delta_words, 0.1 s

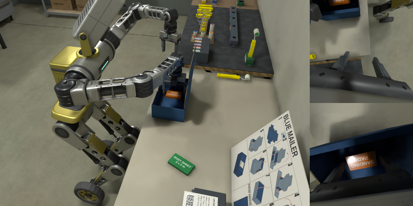R 96 853 1045, 0 100 0, 97 0 -23, 101. L 77 718 1254, 0 100 0, -84 0 55, 70. Base. Camera 1658, -1 66 75, 100 1 0

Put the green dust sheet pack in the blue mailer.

R up 45 near 1 tipaway 0 L right 0 tipaway 0 B500500500
